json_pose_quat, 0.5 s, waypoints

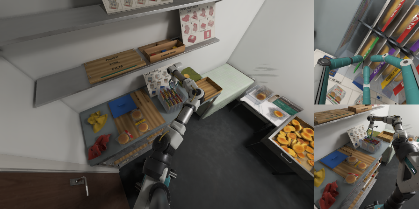R 151 -896 162, 5 -5 -100, 65 76 0, 20, tips 0 -16 200, 14 8 200, -14 8 200. Base. Head -68 56. Camera 14 -80 1053, 21 -51 -84, -93 -37 0
{"arm": {"position": [0.151, -0.896, 0.162], "rotation": [0.030, 0.348, 0.937, -0.013], "gripper": 0.020, "thumb": [0.000, -0.016, 0.200], "index": [0.014, 0.008, 0.200], "middle": [-0.014, 0.008, 0.200]}, "base": [0.000, 0.000, 0.000], "head": [-1.190, 0.982]}

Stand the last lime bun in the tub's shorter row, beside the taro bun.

{"arm": {"position": [0.147, -0.898, 0.131], "rotation": [0.028, 0.377, 0.926, -0.012]}, "head": [-1.188, 0.982]}
